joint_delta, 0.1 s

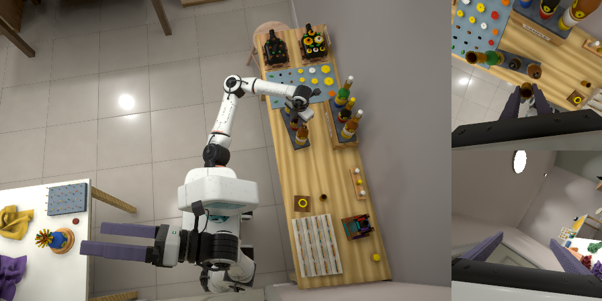R joints 156 -3 -14 32 10 69 -120, -105 -147 1023, -97 8 24, -20 36 -91, 128. L joints 119 76 -101 99 -80 105 65, 404 436 242, 0 -1 -100, 66 -75 1, 31. Torso joints 311. Base. Camera 224 -209 1694, -10 33 -94, 99 0 -10

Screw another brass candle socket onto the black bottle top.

R506499500488500506501500 L507517479443470497436469 T499 B500500500
